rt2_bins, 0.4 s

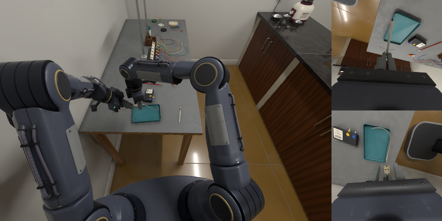R 533 59 191, 3 0 -100, -98 -21 -3, 38. L 524 103 193, 13 -60 -79, 98 21 0, 4. Camera 47 -10 766, 59 -9 -80, -14 -99 0

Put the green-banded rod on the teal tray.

0 134 99 156 128 128 128 167 136 118 125 128 129 122 254
